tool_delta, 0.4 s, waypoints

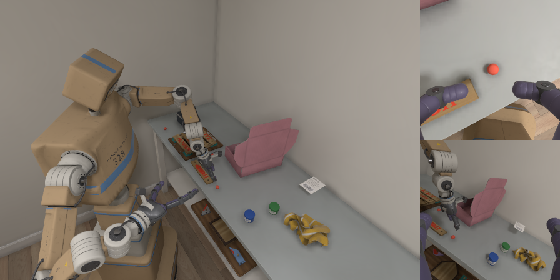R -91 615 543, 55 7 83, 80 -33 -50, 126, tips 0 -74 146, 0 74 147. L 50 928 915, 39 92 4, 12 -1 -99, 44, tips 0 31 130, 0 -30 131. Base. Camera 1030, 2 61 79, 100 -3 0

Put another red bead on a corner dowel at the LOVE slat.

R500500500500500500500 L499506512500501500499t500500500i500500500 B500500500
